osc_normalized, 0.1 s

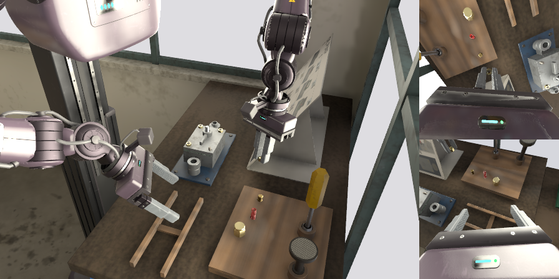R 329 -112 937, 52 44 -73, 64 -77 0, 98. L 423 103 948, -3 -13 -99, -97 24 -1, 12. Base. Camera 686 -482 1463, -46 66 -60, 82 58 0

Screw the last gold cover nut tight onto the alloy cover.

[0.000, 0.000, 0.000, 0.000, 0.000, 0.000, -0.79, -0.141, 0.015, -0.006, 0.011, 0.001, -0.100, 1.00, 0.000, 0.000, 0.000]
